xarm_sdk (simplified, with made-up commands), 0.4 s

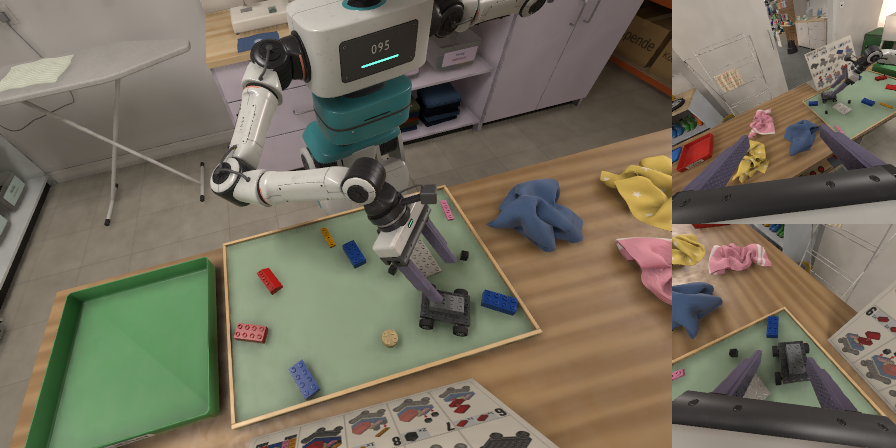R 623 -123 101, 51 38 -77, 61 -79 1, 81. L 334 368 409, 76 -34 -55, -48 -87 -13, 128. Base. Camera 815 -379 674, -57 17 -80, 41 91 -9
right.set_servo_cartesian([622.8, -122.5, 100.6, 179.5, -39.4, 37.7])
right.set_gripper_position(539)
left.set_servo_cartesian([334.4, 367.9, 409.1, -166.5, -55.8, -40.3])
left.set_gripper_position(850)
base.move(0.0, 0.0, 0.0)

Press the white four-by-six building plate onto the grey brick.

right.set_servo_cartesian([578.1, -112.3, 94.9, 180.2, -41.3, 19.4])
left.set_servo_cartesian([334.5, 367.9, 409.0, -166.5, -55.8, -40.3])
base.move(-0.2, 0.0, 0.0)
